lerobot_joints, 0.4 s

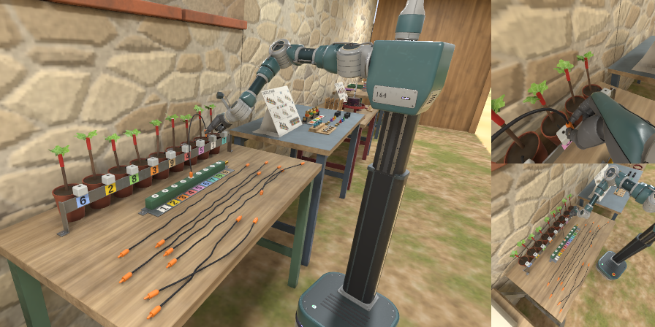R joints 67 99 -112 98 -157 68 10, 288 -706 179, 51 -50 -70, -70 -71 0, 0, tips 14 36 124, 16 58 125, 7 45 63, -10 42 56, -22 42 51. Torso joints 827. Base. Camera 1140 343 558, -68 -63 -37, -70 72 6
{"j1.pos": 67.0, "j2.pos": 98.5, "j3.pos": -111.9, "j4.pos": 98.3, "j5.pos": -157.1, "j6.pos": 68.1, "j7.pos": 9.6, "grip.pos": 0, "thumb_x.pos": 13.7, "thumb_y.pos": 36.3, "thumb_z.pos": 123.9, "index_x.pos": 15.8, "index_y.pos": 57.8, "index_z.pos": 125.4, "middle_x.pos": 6.9, "middle_y.pos": 44.6, "middle_z.pos": 62.9, "ring_x.pos": -10.4, "ring_y.pos": 42.0, "ring_z.pos": 56.5, "little_x.pos": -22.0, "little_y.pos": 41.7, "little_z.pos": 51.1, "t1.pos": 827.4, "forward.pos": 0.0, "left.pos": 0.0, "turn_left.pos": 0.0}

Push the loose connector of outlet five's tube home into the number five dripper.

{"j1.pos": 66.5, "j2.pos": 95.5, "j3.pos": -112.6, "j4.pos": 94.0, "j5.pos": -157.0, "j6.pos": 66.5, "j7.pos": 11.0, "grip.pos": 0, "thumb_x.pos": 15.8, "thumb_y.pos": 53.4, "thumb_z.pos": 117.4, "index_x.pos": 18.7, "index_y.pos": 41.0, "index_z.pos": 118.6, "middle_x.pos": 6.9, "middle_y.pos": 44.0, "middle_z.pos": 63.5, "ring_x.pos": -10.6, "ring_y.pos": 42.2, "ring_z.pos": 56.4, "little_x.pos": -21.4, "little_y.pos": 41.3, "little_z.pos": 51.3, "t1.pos": 827.4, "forward.pos": 0.0, "left.pos": 0.0, "turn_left.pos": 0.0}
